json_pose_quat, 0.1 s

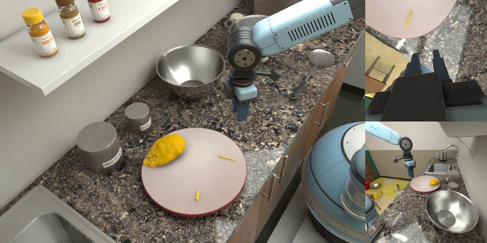R 400 -409 182, 0 0 -100, -63 -77 0, 27. Camera 1026 -95 886, -52 -45 -73, -59 81 -7
{"arm": {"position": [0.400, -0.409, 0.182], "rotation": [0.001, -0.942, 0.336, 0.002], "gripper": 0.027}}

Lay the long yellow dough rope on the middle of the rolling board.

{"arm": {"position": [0.435, -0.410, 0.148], "rotation": [0.001, -0.892, 0.453, 0.002]}}
